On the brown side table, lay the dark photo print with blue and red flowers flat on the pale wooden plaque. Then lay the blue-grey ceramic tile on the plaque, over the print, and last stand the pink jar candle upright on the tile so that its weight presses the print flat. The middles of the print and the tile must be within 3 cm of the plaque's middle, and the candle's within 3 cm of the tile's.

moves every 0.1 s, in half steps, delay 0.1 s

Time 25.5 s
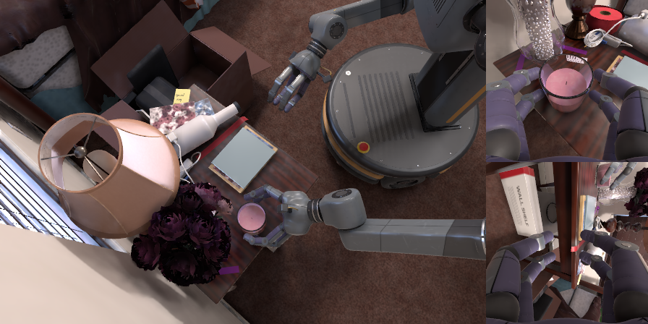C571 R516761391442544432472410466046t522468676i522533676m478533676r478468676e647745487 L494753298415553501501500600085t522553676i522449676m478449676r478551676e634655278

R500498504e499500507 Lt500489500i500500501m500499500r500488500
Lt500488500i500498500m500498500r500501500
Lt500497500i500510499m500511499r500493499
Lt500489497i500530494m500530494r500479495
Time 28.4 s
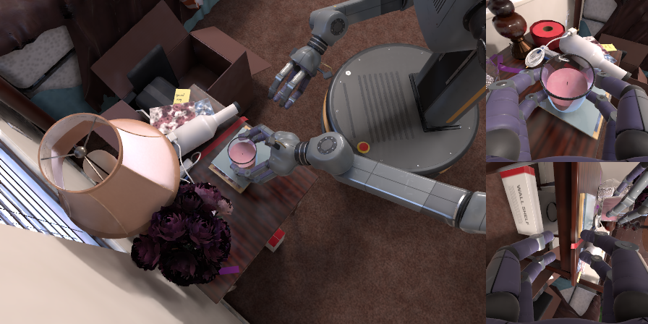C571 R516760393442544432472410466046t522468676i522533676m478533676r478468676e647745490 L489740341418553520523500597067t522544676i522457676m478456676r478544676e627660277

L497502515501502502500e486498498
L497510517501504502500e479498499
L497512515e476494501
L498514514500502500500e474488502
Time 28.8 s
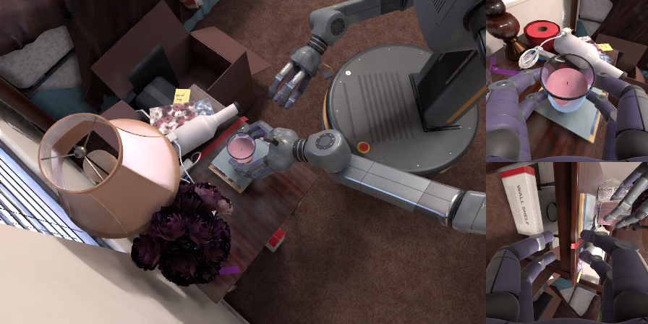C571 R516760393442544432472410466046t522468676i522533676m478533676r478468676e647745490 L488742344418553522526500597067t522544676i522457676m478456676r478544676e623660277

L496514509e473494505
L498520505e479496502
L501520502
L502514499
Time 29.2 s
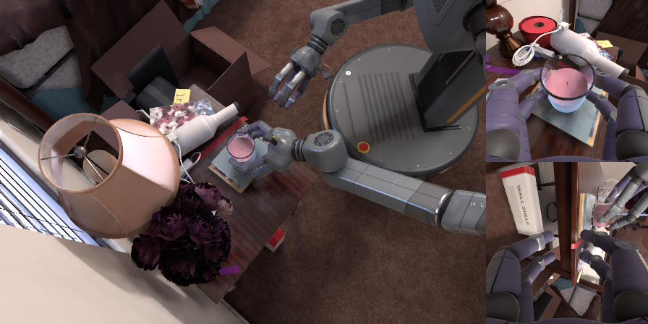C571 R516760393442544432472410466046t522468676i522533676m478533676r478468676e647745490 L487747346418553522526500597067t522543676i522457676m478456676r478544676e617658278

L502508499
hold
hold
L501500502t500478495i500534491m500534491r500465491
Lt500491499i500515498m500515498r500485498
